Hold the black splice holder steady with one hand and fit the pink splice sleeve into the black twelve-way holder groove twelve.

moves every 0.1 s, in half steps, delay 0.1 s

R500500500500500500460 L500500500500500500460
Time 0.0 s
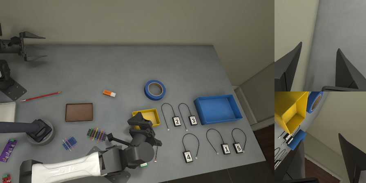C560 R547669308549523584443436551075 L431670388581539545511565424075

R496504505494494492460 L506500494503506503460
R490510511484482478460 L517500480506518508460
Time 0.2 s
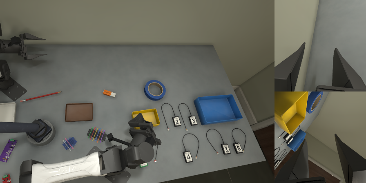C560 R547669308549523584442437551038 L432670387581539544510565425041

R480518523470468456470 L531502466510534514460
R470524532460454438500 L541504453517550518500
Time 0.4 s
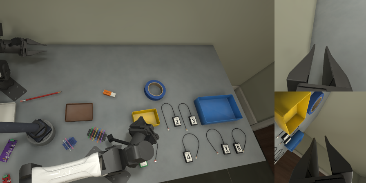C560 R545670310544525586432447551007 L434670385583541538502567426001

R461520535454444423500 L549506443520560522500
R453516533454438417500 L552508435522566522500
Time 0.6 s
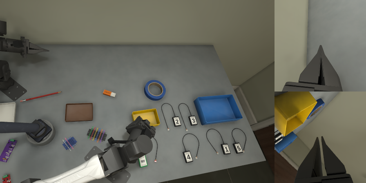C560 R542673313536529589416470544007 L438671380586544527485571432000

R447510526457434416500 L549510430522570522500
R442508521459432416500 L546510427523572520500
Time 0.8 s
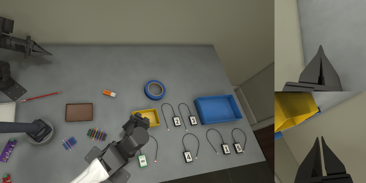C560 R538674316527534590404497529007 L442672375587548513467575442000

R439506513460430419500 L541512423523574518500
R435506505462430419500 L537514422522576516500
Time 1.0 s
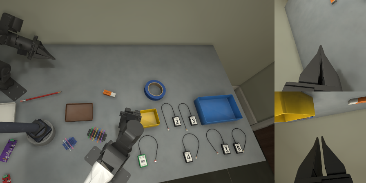C560 R533675317517540590403523508007 L446672369585552499453577457000

R434506497463428422500 L533514420520576515500
R435506493465426423500 L532512424520574515500
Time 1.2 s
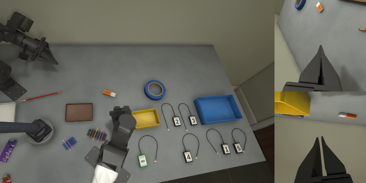C560 R527675318508547588412544484007 L450674362581556484442577475000

R435504486466422425500 L532510424521574511500
R437502481468420426500 L531510426520574509500
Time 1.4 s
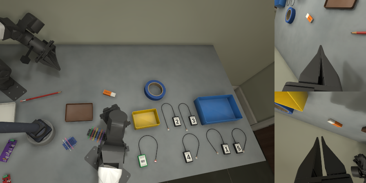C560 R521676317500556583430559460007 L453674356574560470435576493000

R437498474472418427500 L529510426521574505500
R436494472474416426500 L531512426520572503500
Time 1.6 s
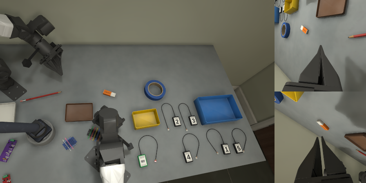C560 R517676316495562578448565444007 L455675351568563461435575507000

R437494468478414427500 L532514424518570502500
R436494466480412428500 L533514422516570501500
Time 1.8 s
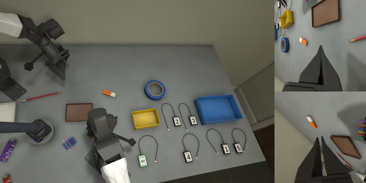C560 R510676313489572569487567427007 L459676343556566450439574529000

R435494461484410429500 L533514420515572499500
R434492459486408430500 L533516416513572498500
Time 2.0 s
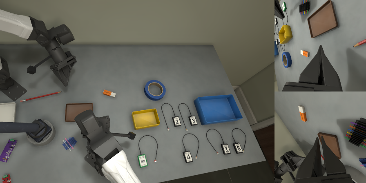C560 R505676310487577563512564424007 L461677338548568444445573541000

R433492456488408430500 L531518414514570496500
R429492453491406432500 L528520410512570496500
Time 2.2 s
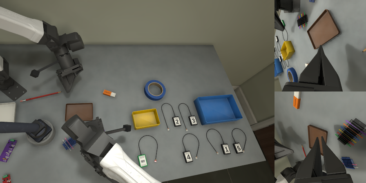C560 R499675307487583555545554429007 L465678331537569438456572554000

R427496448494404430500 L529520408511570493500
R427502441496404431500 L530522407509570492500
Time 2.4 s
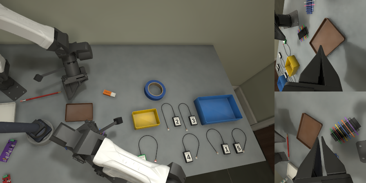C560 R491675301490588547579536450007 L468680321523571433473571565000

R429510436498404432500 L531524403507568492500
R431516428500404432500 L533528402506568489500
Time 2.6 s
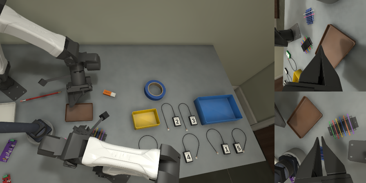C560 R486675297494590544592522469007 L471681315514571431485570569000

R440526423500404432500 L530530405504568489500
R449538415500402432500 L526528410503568486500
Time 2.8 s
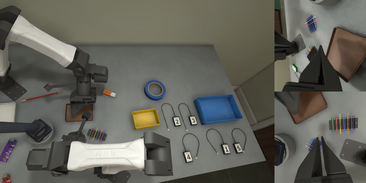C560 R480677292499590543600502497007 L474683306504571430501570572000

R462540424501414441500 L520524422502558488500
R478536442500432456500 L510520438501546492500
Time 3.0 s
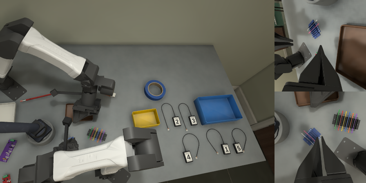C560 R475681283506590543593479531007 L477685297492572431522569569000

R489524463501458473500 L503514461499530496500
R496512482501478485500 L498510480
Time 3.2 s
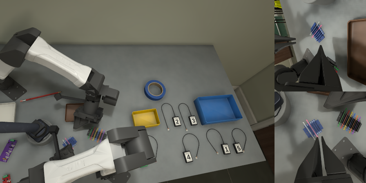C560 R473683279508589545584470545007 L478687293486572432530568566000

hold
R501504496
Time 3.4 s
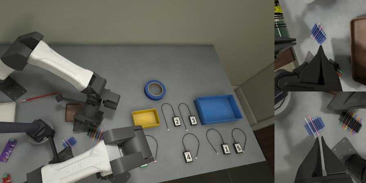C560 R473684279509589545582468547007 L478687292485572432532568566000

hold
R503514499498494499500
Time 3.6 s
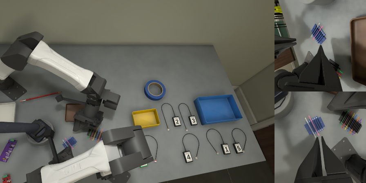C560 R473684279509589545582468548007 L478687292485572432532568566000

R503530503496488501500
R505544504495482503500
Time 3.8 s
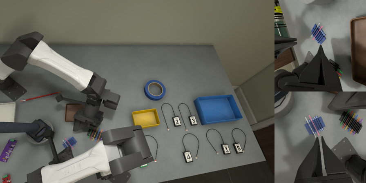C560 R473686279507589545581468550007 L478687292485572432532568566000

R506552506492480504500
R505546510495484503500
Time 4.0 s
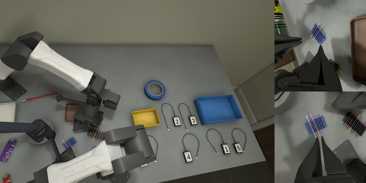C560 R474690279504590543578470555007 L478687292485572432532568566000

R504534512
R503520510501496498500
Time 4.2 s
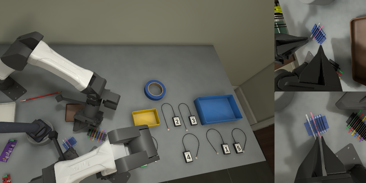C560 R474693280502591542576471558007 L478687292485572432532568566000

hold
R503504503
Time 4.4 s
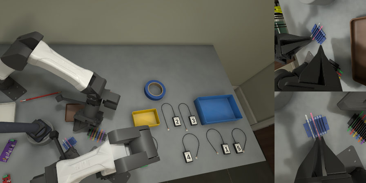C560 R474695280502591542575471559007 L478687292485572432532568566000

hold
hold
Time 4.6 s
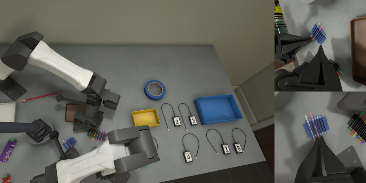C560 R475695280502591542575471559007 L478687292485572432532568566000

R501504503
R501508503501502503500
R501512504
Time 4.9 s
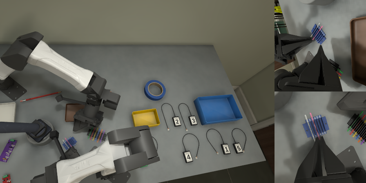C560 R475695280502591542575471559007 L478687292485572432532568566000

R502516507
R501516504501500498500
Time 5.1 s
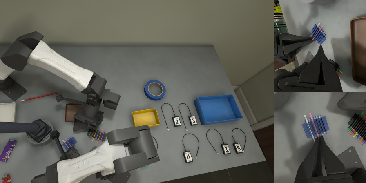C560 R475696281502590543576471558007 L478687292485572432532568566000

R504514501497500497500
R506516502
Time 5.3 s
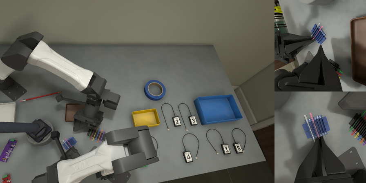C560 R474697281501591542576472558006 L478687292485572432532568566000

hold
hold
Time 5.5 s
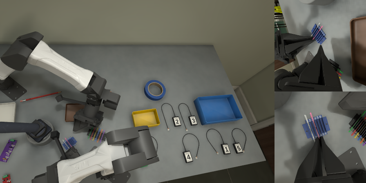C560 R474697281501591542576471559006 L478687292485572432532568566000

R499508502499502497500
R494502500500504500500
R496506499498502499500
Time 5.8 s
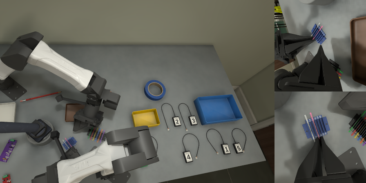C560 R474697281502591542576471559007 L478687292485572432532568566000

R501512498496502499500
R501512498496502499493
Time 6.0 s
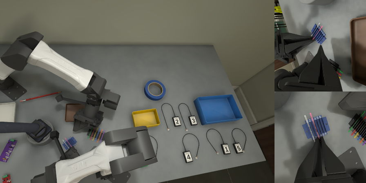C560 R474697281503590543576470558007 L478687292485572432532568566000

hold
L501502496
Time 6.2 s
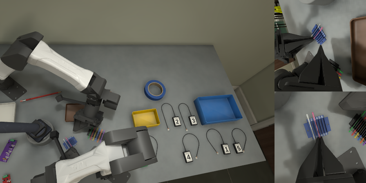C560 R474697281503591542576471558000 L478687292485572432532568566000

R499502502501508496500 L502510488498502499500
R494496504506516496500 L499516477496504499500
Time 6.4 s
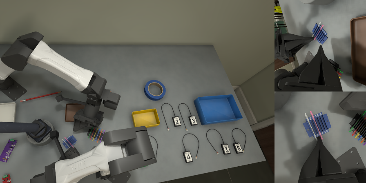C560 R474697281503591542576470558000 L478687292485572432532568566000

R492498504506520494500 L498522468494504498500
R492500504506520494500 L497526465494504498500
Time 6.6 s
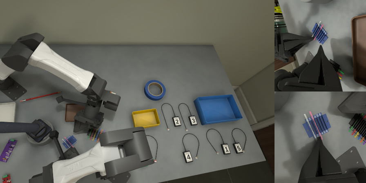C560 R474697281506590543577468555000 L478688290485572432533568565000

R493502502504514495500 L493526470496502499500
R496500501 L493522478
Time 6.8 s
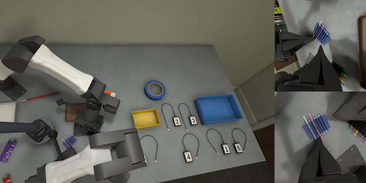C560 R474697281511589544580466549000 L478690287485571431535569563000

L494516487
R500500500
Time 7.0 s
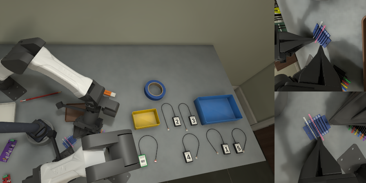C560 R473697281513588545581464547000 L478692285485570430536569563000

hold
hold
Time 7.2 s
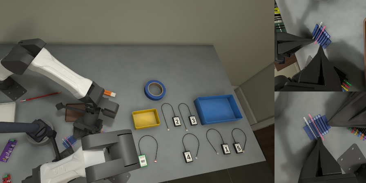C560 R473697281513588545581464547000 L478692285486570430536569563000

R502494501496494505500
R503488503495486509500
R509488511495486509500
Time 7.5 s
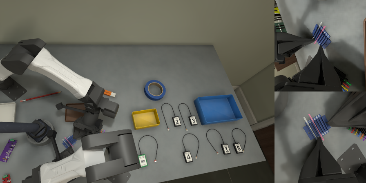C560 R473697281512589545581465548000 L478692285486570430536569563000

R514496520498492506500
R514508520
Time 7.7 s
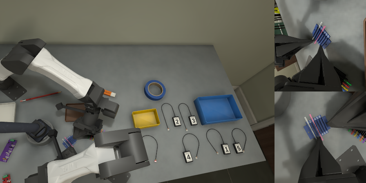C560 R474695282506590543579469553000 L478692285486570430536569563000

R509516511
R497514497500500500500
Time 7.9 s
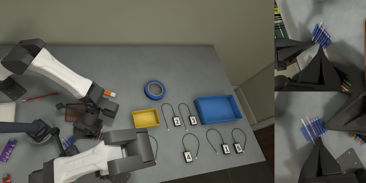C560 R475696284505590543579470553000 L478692285486570430536569563000

R486506487
R482502483498500499500 L493504496
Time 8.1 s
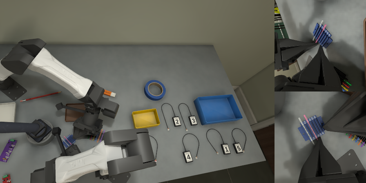C560 R475697284505590543579470553000 L478692285486570430536569563000

R479500480 L490502492
R481492481 L489500490500500500500
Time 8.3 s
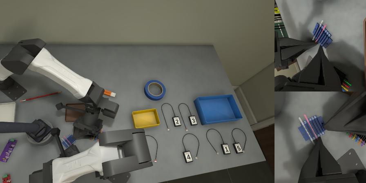C560 R474697283507589544579468552000 L478692285486570430536569563000

R484486486496500505510 L491496490498500499500
R487488489496500505509 L490492492
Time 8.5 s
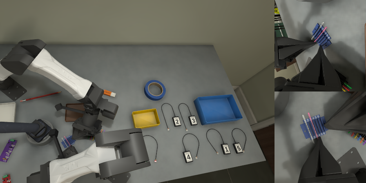C560 R473696282506590543579469553000 L477693284485570431535569563000

R487492489 L490490492497500497500
R491496490 L492490493
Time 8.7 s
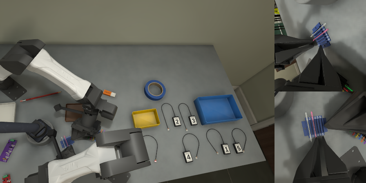C560 R472695281505590543579470554008 L476693283485570430535570562000

R494498494
hold
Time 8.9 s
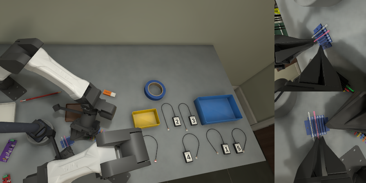C560 R471695280504590542579471554008 L475692283486570430536570562000

hold
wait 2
R500504500497504501500 L494500494
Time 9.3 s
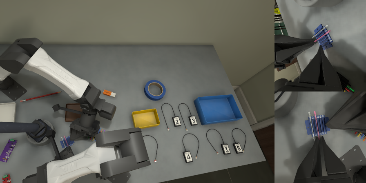C560 R471695280504590542579471554008 L475692283486570430536570562000

R501510504495506503500 L490504492
R500514506 L491510495
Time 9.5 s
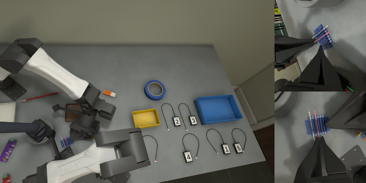C560 R471695280504591542580472553008 L475693283486570430536570562000

R503516510 L493520502502500501500
R505514504 L495550521516502501500
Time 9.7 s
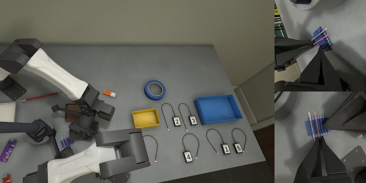C560 R471696281504591541581473552008 L474694283486570430536570562000

R507514498497502497500 L493580540529502501500
L494586542532502500500
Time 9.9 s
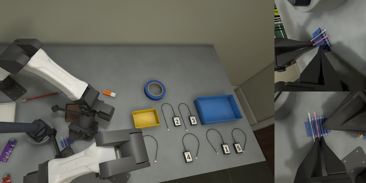C560 R471697281504591540581473552008 L474695284485571431536569563000

hold
R507514498
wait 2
R502504501499500497500
R498498506500500500500
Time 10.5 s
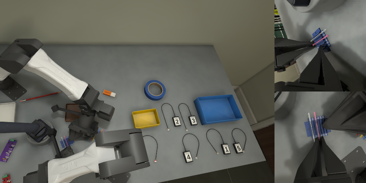C560 R471697281504591541581473552008 L474695284485571431536569563000

R498500506
R499506504
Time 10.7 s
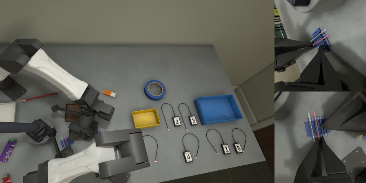C560 R471696282505591541581473552008 L474695284485571431536569563000

R502510501500502500500
R505512497496502499500
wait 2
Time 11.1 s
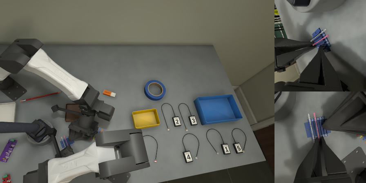C560 R471697282504591540581473552008 L474695284485571431536569563000

R505512497497500497492
hold
hold
